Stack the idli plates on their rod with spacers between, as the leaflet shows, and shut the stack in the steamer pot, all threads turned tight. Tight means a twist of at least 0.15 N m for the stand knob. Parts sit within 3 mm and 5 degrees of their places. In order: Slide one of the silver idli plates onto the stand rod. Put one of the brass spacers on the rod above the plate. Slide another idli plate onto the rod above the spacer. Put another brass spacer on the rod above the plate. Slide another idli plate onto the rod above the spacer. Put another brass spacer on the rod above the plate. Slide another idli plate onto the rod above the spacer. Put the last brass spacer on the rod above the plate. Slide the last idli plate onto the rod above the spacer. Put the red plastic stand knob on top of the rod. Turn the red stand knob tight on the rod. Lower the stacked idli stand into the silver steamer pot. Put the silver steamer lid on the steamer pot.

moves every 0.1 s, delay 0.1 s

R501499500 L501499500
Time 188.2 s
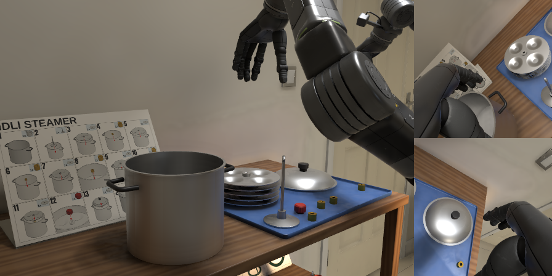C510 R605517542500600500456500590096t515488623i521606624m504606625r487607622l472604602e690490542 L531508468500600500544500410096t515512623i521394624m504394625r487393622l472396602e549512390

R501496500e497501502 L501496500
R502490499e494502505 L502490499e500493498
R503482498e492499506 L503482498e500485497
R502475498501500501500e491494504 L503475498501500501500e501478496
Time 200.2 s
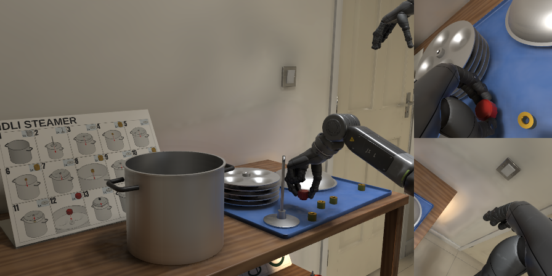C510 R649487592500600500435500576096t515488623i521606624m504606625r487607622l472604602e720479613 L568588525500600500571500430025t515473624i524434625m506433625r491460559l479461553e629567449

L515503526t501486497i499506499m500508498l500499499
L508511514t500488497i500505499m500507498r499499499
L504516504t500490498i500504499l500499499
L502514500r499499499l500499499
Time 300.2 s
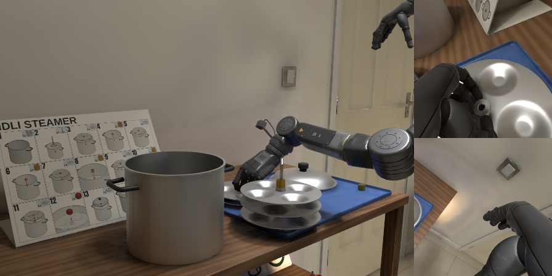C510 R649487593500600500435500576096t515488623i521606624m504606625r487607622l472604602e720479613 L528595543478594526576500565011t518472606i517435608m506457574r490460566l479461559e609553486

Lt499499498i501506497m500500499r500500499l500500499
Lt500493495i502513493m500500497r500500497l500500497
Lt501488494i503516492l501500497
L502501500m500500497r500500497
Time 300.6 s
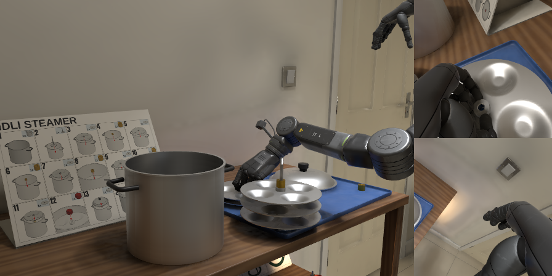C510 R648487593500600500435500576096t515488623i521606624m504606625r487607622l472604602e720479613 L528595543478594526576500565011t518472606i518436607m506457573r490460564l479461558e609553486

L502495500t501485494i503518492m500500497r500500497l501499498
L502488500m500500497l500500498
L501475500t501486494i503516492m500500497r500500497l500500498
L501463500500501501500t501488494i503514492m500500497l500500498
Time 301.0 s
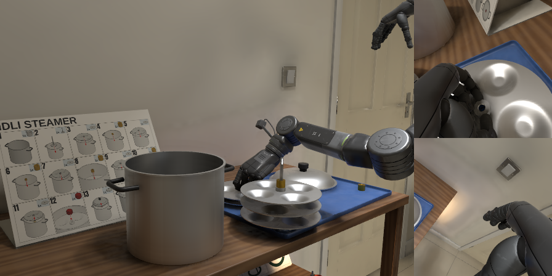C510 R648487593501600500435500576096t515488623i521606624m504606625r487607622l472604602e720479613 L528594543478594526576500565010t518472607i518437609m506457569r490460561l479460555e608553486

L502450499500502501500t500490495i502512494m500500497r500499497l500499498
L502443499500503500500t501488494i503514492m500500497l500499498e491479496
L502438499500504500500t500487493i503515491e490475497
L502439497500504500500t501485492i504517490m500499498r499499499l500499499e490475497
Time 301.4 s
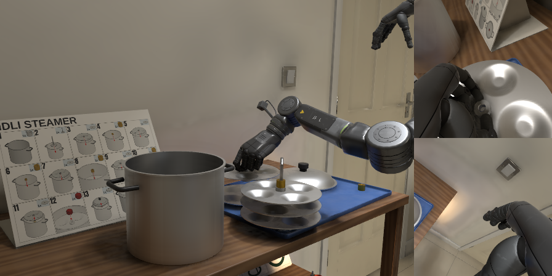C510 R649487593500600500435500576096t515488623i521606624m504606625r487607622l472604602e720479613 L528577543478594527578500563010t518472607i518437609m507457565r490459558l479460552e606547484

L505442489500504500500t501484492l500499499
L507446478500504500500m500499499r500499499
L512457465500505500500r500499499
L516469454500505500500
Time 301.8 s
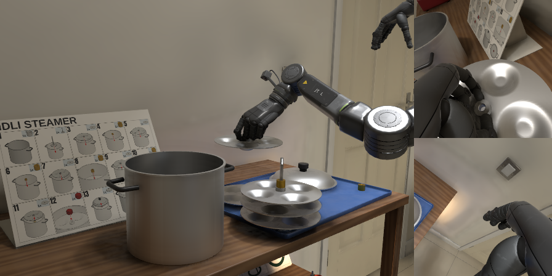C510 R648487593500600500435500576096t515488623i521606624m504606625r487607622l472604602e720479613 L529555539480594527581500559011t518471607i519436609m506456563r490458557l478458551e603539480

L518485446500505499500
L519495443500504499500
L519501443500504500500e519476428
L518502444500503500500e525455425
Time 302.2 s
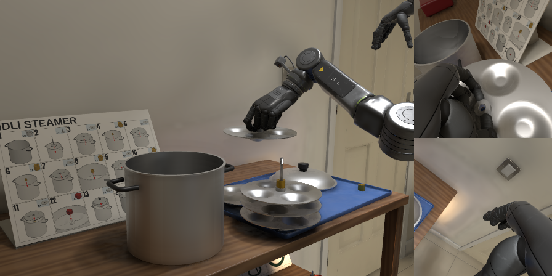C510 R648487592500600500435500576096t515488623i521606624m504606625r487607622l472604602e720479613 L536547520482594529585500553011t518471607i519436609m506455563r490458556l478458551e606535459

L517501451500503500500
L516500460500503499500e531413450
L514500467500503499500e530422468
L510500472
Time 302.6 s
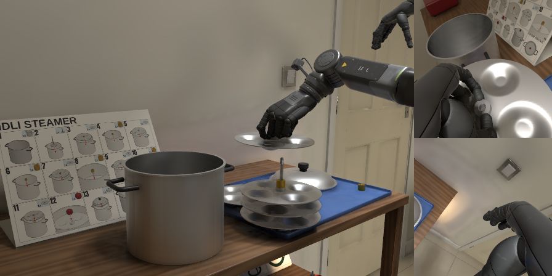C510 R648487592500600500435500576096t515488623i521606624m504606625r487607622l472604602e720479613 L542549501482594529587501549010t518471607i519436609m506455563r490458556l478458551e617511433

L506500482
L503499491
hold
hold
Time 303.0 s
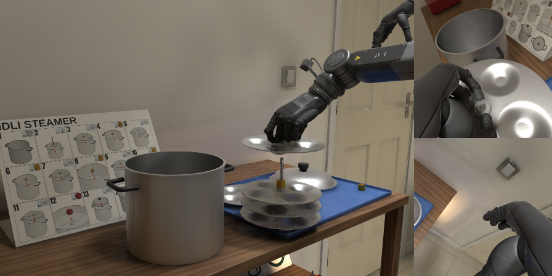C510 R649487593500600500435500576096t515488623i521606624m504606625r487607622l472604602e720479613 L545549493483594530588500548011t518471607i519436609m506455563r490458556l478458551e624496428

hold
hold
hold
L501504500
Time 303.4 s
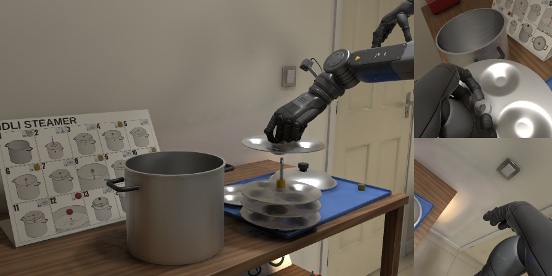C510 R649487593500600500435500576096t515488623i521606624m504606625r487607622l472604602e720479613 L545549493484594530588500548011t518471607i519436609m506455563r490458556l478458551e624496428

L501510500
L501517500
L501518500
L501515500
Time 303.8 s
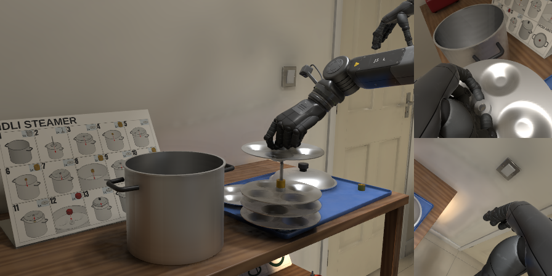C510 R649487593500600500435500576096t515488623i521606624m504606625r487607622l472604602e720479613 L545554492484594530588500548011t518471607i519436609m506455563r490458556l478458551e623497428

L501510500
L501508501
L502510501
L501517500
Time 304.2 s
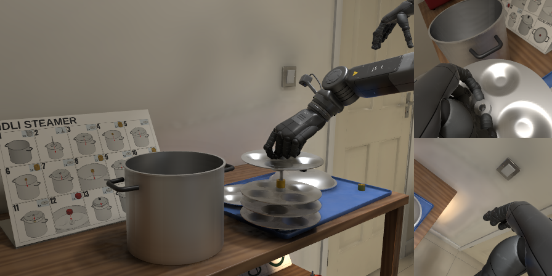C510 R649487593500600500435500576096t515488623i521606624m504606625r487607622l472604602e720479613 L545559492484594530588500548011t518471607i519436609m506455563r490458556l478458551e623498429

L501523500
L501524500
L501521500
L501514500
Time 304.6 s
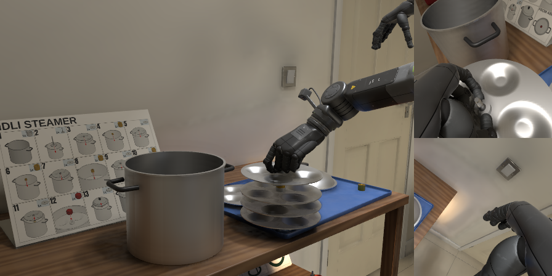C510 R649487593500600500435500576096t515488623i521606624m504606625r487607622l472604602e720479613 L545568492484594530588500548011t518471607i519436609m506455563r490458556l478458551e621501429

L502509500
hold
hold
L501500501
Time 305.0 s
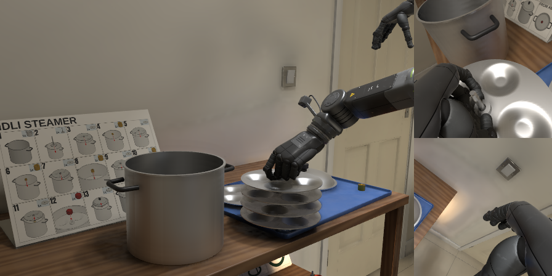C510 R649487593500600500435500576096t515488623i521606624m504606625r487607622l472604602e720479613 L545572492483594530587500548011t518471607i519436609m506455563r490458556l478458551e621503430

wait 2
Lt502488495i502514492r500499500
Lt500496498i500505498
Lt500501500i499500500r500501500
Lt499502500i499499500r500501500
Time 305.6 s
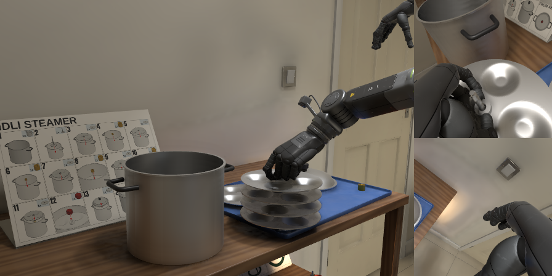C510 R649487592500600500435500576096t515488623i521606624m504606625r487607622l472604602e720479613 L545572492483594530588500548011t519471607i519436609m506455563r490457556l478458551e620503430

Lt499503500i500498500
Lt499503500i500497500
Lt499504500i500495500
Lt500504500
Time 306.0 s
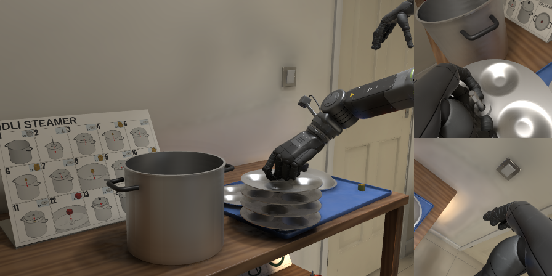C510 R649487593500600500435500576096t515488623i521606624m504606625r487607622l472604602e720479613 L545572492484594530588500548014t518474607i519435608m506455563r490458556l478458551e620503430

L502499500t500504500i500494500m500500501r500500501l500500501
L503495496t499505500i499493500m500501505r500500503l500501504
L505490491i498494500m500502507r500501503l500501503
L508479486500501500500t499500500i498498500m500501507r500501507l501502505
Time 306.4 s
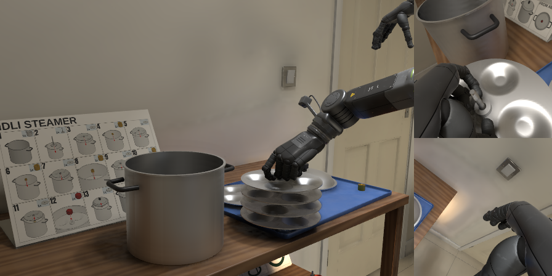C510 R649487593500600500435500576096t515488623i521606624m504606625r487607622l472604602e720479613 L545572492484594530588500548022t518479606i518428608m506456565r490458558l478459552e621502430

L510468483500502500500t500497500i499502500m500500506l500500503
L509456487500505500500i500503500l500500503
L507451495500509500500r500500502l500500502
L511459508500512500500m500500501r500500502
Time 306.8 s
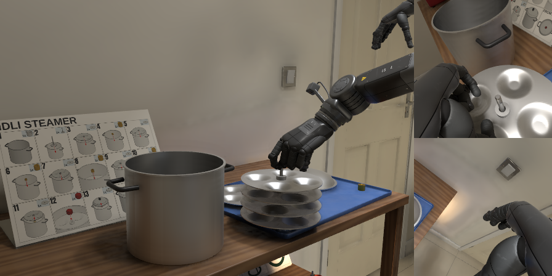C510 R649487593500600500435500576096t515488623i521606624m504606625r487607622l472604602e720479613 L548561486484594530589500546021t517478606i517427608m506457573r490459564l478460557e628490427

L518475518500513500500
L527495528500513500500l501500501
L533511535500513500500
L537519539500512500500l501501501
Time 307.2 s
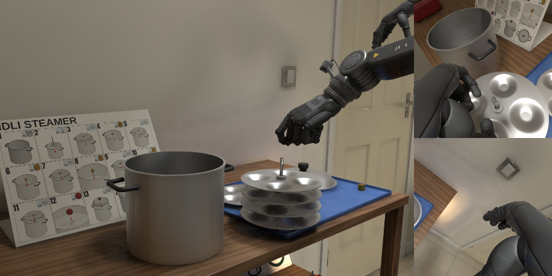C510 R649487592500600500435500576096t515488623i521606624m504606625r487607622l472604602e720479613 L555550492490594532595500530020t517478606i517428608m506457574r490459566l478460559e633485425

L538521539500512500500
L539521539500512500500
L539521539500512500500
L538521540500512500500
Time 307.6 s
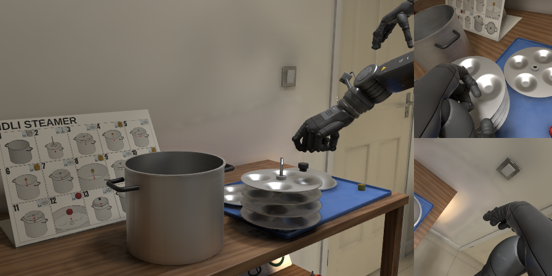C510 R649487593500600500435500576096t515488623i521606624m504606625r487607622l472604602e720479613 L569558507495594533599500514020t517478606i517428608m506457574r490459566l479461560e628490426

L538522540500512499500
L538521539501512499500
L538521539501512500500
L538521539500512500500
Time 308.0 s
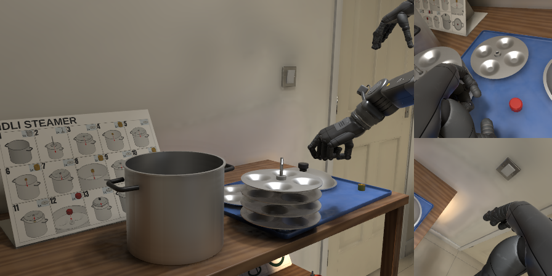C510 R649487593500600500435500576096t515488623i521606624m504606625r487607622l472604602e720479613 L584567523501594534600500498020t517478606i517428608m506457574r490459566l479461560e620503430

L538521539500512500500
L539521540500513500500
L538521539500512500500
L539521540500512500500
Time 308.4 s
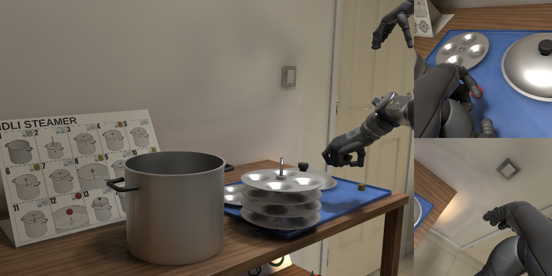C510 R649487593500600500435500576096t515488623i521606624m504606625r487607622l472604602e720479613 L598576538506594533598500481020t517478606i517428608m506457574r490459566l479461560e613526439

L538521539500512500500
L536519537500512500500
L532517532500510500500
L524513524500507500500
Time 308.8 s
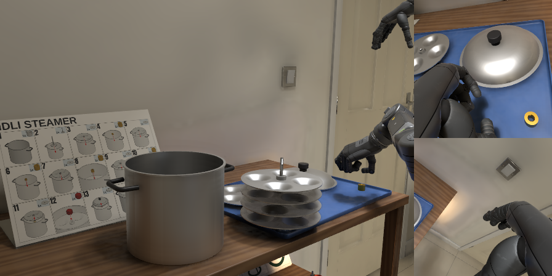C510 R649487593500600500435500576096t515488623i521606624m504606625r487607622l472604602e720479613 L613584554512594532594500465020t517478606i517428608m506457574r490459566l479461560e612547453

L516508516501505500500
L508503507
L504500502
hold
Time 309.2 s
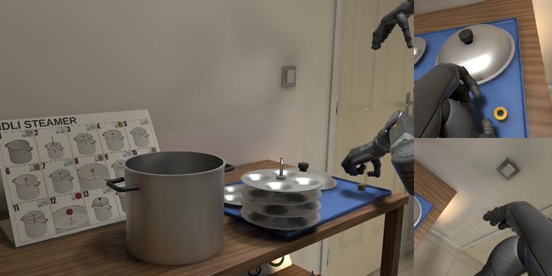C510 R649487593500600500435500576096t515488623i521606624m504606625r487607622l472604602e720479613 L620589561515594531591500458020t517478606i517428608m506457574r490459566l479461560e613555460

hold
L501499501500502501500
L501500501500505501500
L500501501500509500500
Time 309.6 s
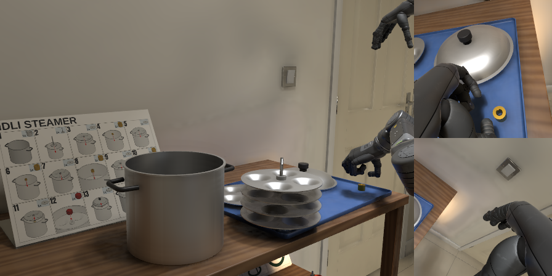C510 R649487593500600500435500576096t515488623i521606624m504606625r487607622l472604602e720479613 L620589562515594531590500457020t517478606i517428608m506457574r490459566l479461560e613555460

L500501502500512500500
L501501503500515500500
L501502504500518500500
L501503504500519500500
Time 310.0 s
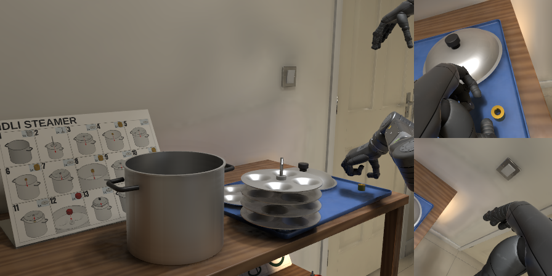C510 R648487593500600500435500576096t515488623i521606624m504606625r487607622l472604602e720479613 L620590562520594528581500442020t517478606i517428608m506457574r490459566l479461560e613552458

L501503503500519500500
L502502503500519500500
L501502503500518500500
L501501503501515500500
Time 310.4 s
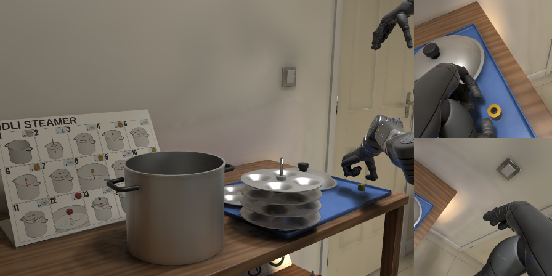C510 R648487593500600500435500576096t515488623i521606624m504606625r487607622l472604602e720479613 L620591563526594521563500423020t517478606i517428608m506457574r490459566l479461560e611548456

L501502502501512500500
L503505503500508500500e498497502
L505510504500504500500
L507514504
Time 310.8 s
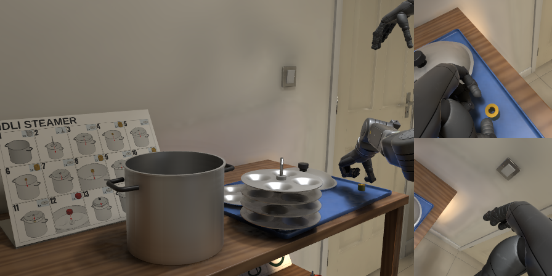C510 R648487593500600500435500576096t515488623i521606624m504606625r487607622l472604602e720479613 L621593564529594517551500414020t517478606i517428608m506457574r490459566l479461560e610546456

L506516503
L504515502500500500500
L503512501
L502506500
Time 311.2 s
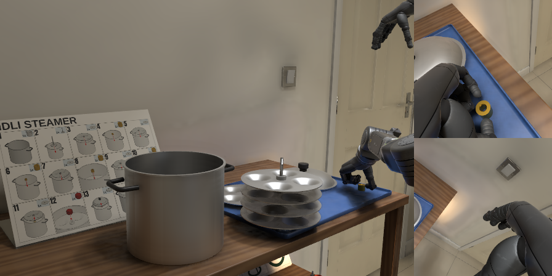C510 R649487593500600500435500576096t515488623i521606624m504606625r487607622l472604602e720479613 L622599566530594517550500414020t517478606i517428608m506457574r490459566l479461560e611549458

hold
hold
L501499500t500497500i500503500
Lt501492500i501509500
Lt500494500i500502499
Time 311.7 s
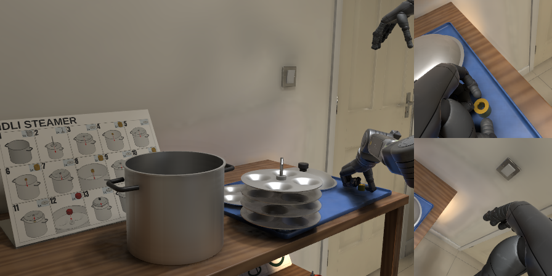C510 R649487593500600500435500576096t515488623i521606624m504606625r487607622l472604602e720479613 L622600566530594517550500414018t517476606i517430608m506457574r490459566l479461560e612550458

Lt500497499i501503498m500500499r500500499l500500499
Lt500501500i501504500m500500501r500501500l500499500
Lt500499500i500504501
Lt500498500i500504501
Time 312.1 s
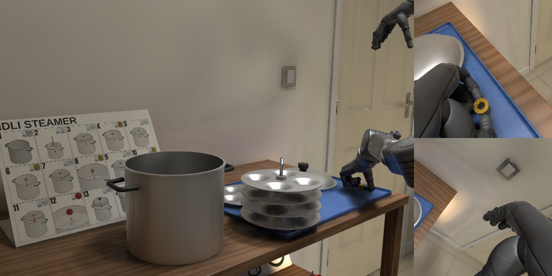C510 R648487593500600500435500576096t515488623i521606624m504606625r487607622l472604602e720479613 L622601566530594517550500414011t517472606i518436607m506457574r490460566l479461559e612550458

Lt500496500i499499500
Lt500498499i500503499m500500499r500499499l500501500
Lt500495498i501507497m500500497r500500497l500500498
Lt501492496i502511495
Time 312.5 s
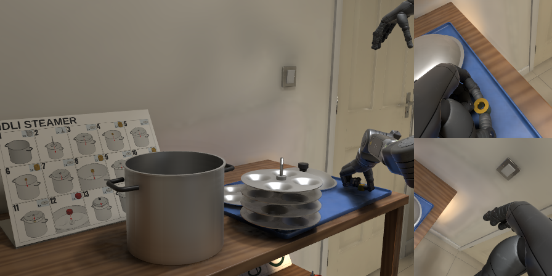C510 R649487593500600500435500576096t515488623i521606624m504606625r487607622l472604602e720479613 L622600566530594517550500414008t517470606i518437608m507457574r490460566l479461560e612550458

Lm500500497r500500497l501500497
L501498500t502490496i502510495m500500497r500500497l501500497
L501493500m500500497r500500497
L500486499t501490496m500500497r500500497l500500498
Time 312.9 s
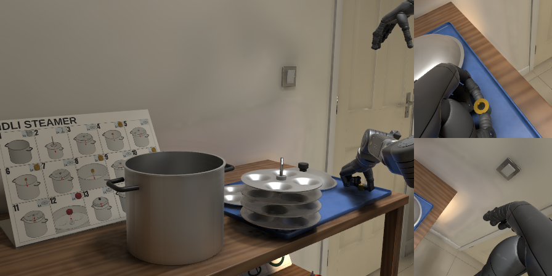C510 R648487593500600500435500576096t515488623i521606624m504606625r487607622l472604602e720479613 L622600566530594517550500414008t518470606i518438608m507457570r490460562l479460556e612550458

L494479493i502511495m500500497r500500497l500500498
L487474487
L476471478m500500497r500499498l500499498
L469470471
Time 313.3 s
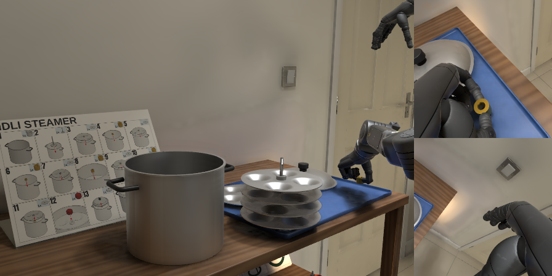C510 R648487593500600500435500576096t515488623i521606624m504606625r487607622l472604602e720479613 L619592562529594517551500414007t517470607i518438608m507457566r491460559l479460553e610545455

L464469466
L463468466m500499498r499499499l500499499
L463468467
L464468467
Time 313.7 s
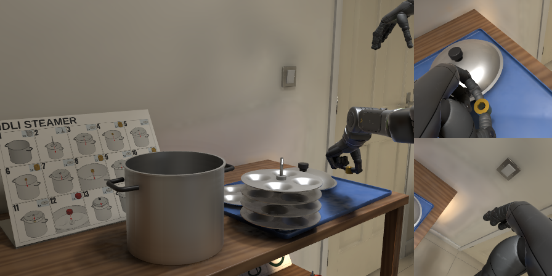C510 R648487592500600500435500576096t515488623i521606624m504606625r487607622l472604602e720479613 L604581549529594518551500414008t517470607i518438608m507456563r490459557l478459552e611529443

L464469467m500499499r500499499l500499499
L463469466
L464469467
L464468467
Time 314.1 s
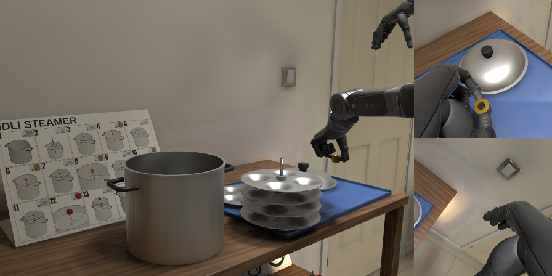C510 R649487593500600500435500576096t515488623i521606624m504606625r487607622l472604602e720479613 L590569535529594518551500414008t517470607i518438608m507455562r490458556l478458551e616516435

L464468467
L463469466
L463472466
L462474465
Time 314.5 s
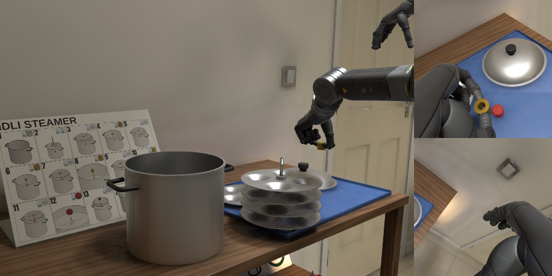C510 R649487593500600500435500576096t515488623i521606624m504606625r487607622l472604602e720479613 L575557522529594518551500414008t517470607i518438608m507455562r490458556l478458551e619508431

L461480464
L459485463
L458493462
L458498462
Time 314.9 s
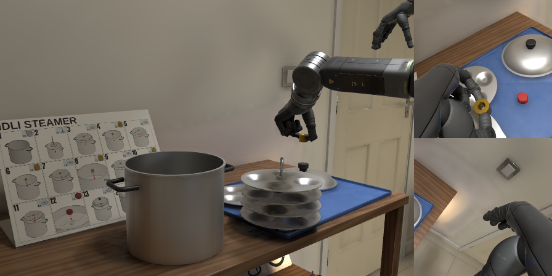C510 R649487593500600500435500576096t515488623i521606624m504606625r487607622l472604602e720479613 L559550507530594518550501414008t517470607i518438608m507455562r490458556l478458551e619509431

L461504464
L466508468
L475508477
L485506486
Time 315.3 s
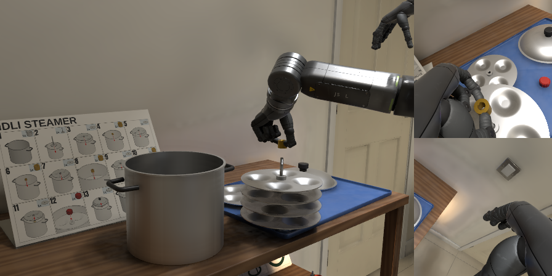C510 R648487592500600500435500576096t515488623i521606624m504606625r487607622l472604602e720479613 L544552492530594518550501414008t517470607i518438608m507455562r490458556l478458551e613518438

L494502494
L499500498
hold
hold
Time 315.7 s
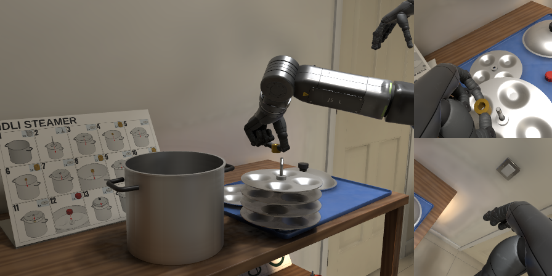C510 R649487593500600500435500576096t515488623i521606624m504606625r487607622l472604602e721479613 L541553490530594518550500414008t517470607i518438608m507455562r490458556l478458551e611521442

hold
L506500503
L511502506
L513506507
L511509506
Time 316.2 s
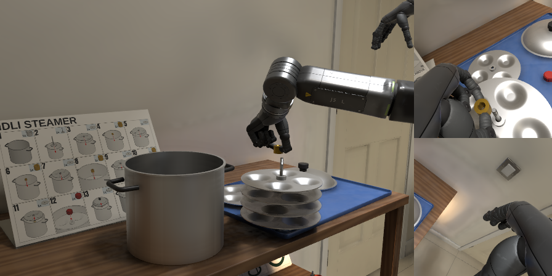C510 R648487593500600500435500576096t515488623i521606624m504606625r487607622l472604602e720479613 L543554491530594517550500414008t517470607i518438608m507455562r490458556l478458551e612520440

L507509503
L504509501
L502512500
L501517501
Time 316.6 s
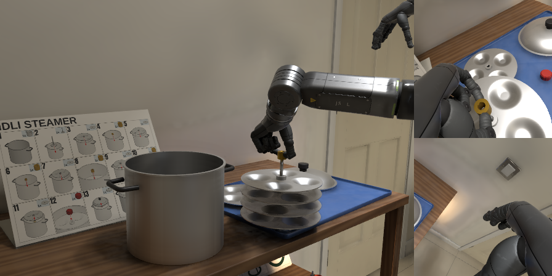C510 R649487593500600500435500576096t515488623i521606624m504606625r487607622l472604602e720479613 L545558492530594517550500414008t517470607i518438608m507455562r490458556l478458551e614518437

L501520501
L501520500
L502516500
L501510500
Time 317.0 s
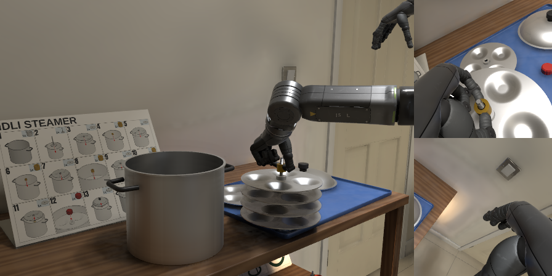C510 R649487593500600500435500576096t515488623i521606624m504606625r487607622l472604602e720479613 L545567493530594517550500414008t517470607i518438608m507455562r490458556l478458551e614519437

L502504500
hold
L502500500
hold
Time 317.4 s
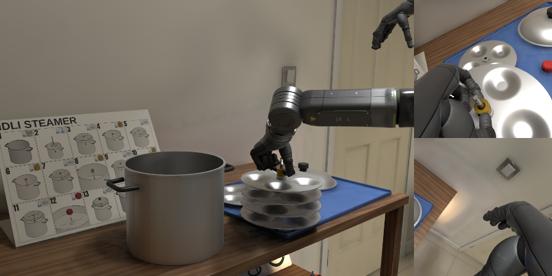C510 R649487593500600500435500576096t515488623i521606624m504606625r487607622l472604602e720479613 L545568492529594518550500414008t517470607i518438608m507455562r490458556l478458551e614519437

hold
Lt501495498i501506498r500499500
Lt499500500i500501500r500500499
Lt500501500i500499500r500501500
Lt500502500i500498500r500501500
Lt500503500i500498499
Lt500504501i500497500r500499500
Lt500503500i500497500
Li499497500m500501504r500501502l500502503
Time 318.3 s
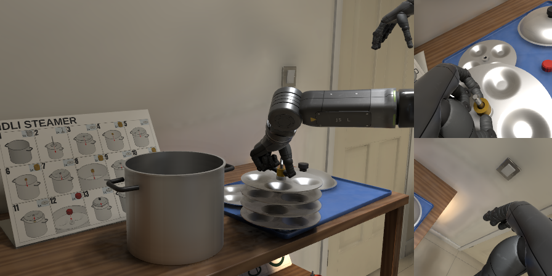C510 R648487593500600500435500576096t515488623i521606624m504606625r487607622l472604602e720479613 L545569492530594517550500414013t517473607i518435608m507455562r490459556l478458551e614520437

Lm500502507r500501506l500501503
Lm500501508r500501505l500501503
L499496499t499503500i499497500m500500506l501503504
L495492497m500500505r500500502l501502504
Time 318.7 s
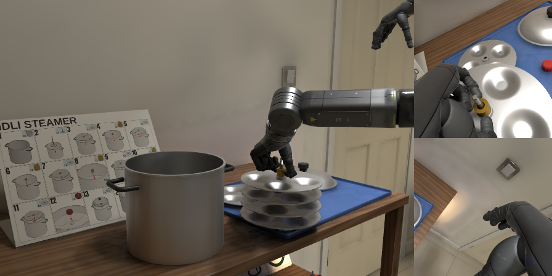C510 R649487593500600500435500576096t515488623i521606624m504606625r487607622l472604602e720479613 L545569493530594517550500414015t517475607i517432608m507457569r490459561l478459554e614520437

L490486494r500500502
L486480491r500500502
L487477492500498500500r500500502l500500502
L492477495500496500500r500500502
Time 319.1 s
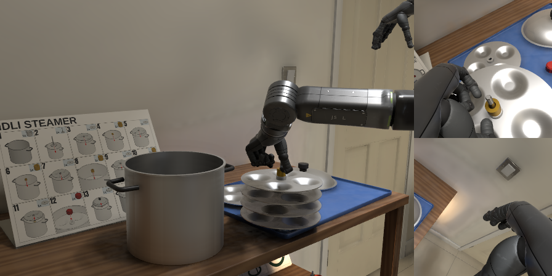C510 R649487593500600500435500576096t515488623i521606624m504606625r487607622l472604602e720479613 L541564490529594518551500414020t516478607i517429608m507457574r490459563l479461558e612522441

L497479502499491500500r500500502
L498479511499487500500
L498483525500483500500
L496491537501481501500
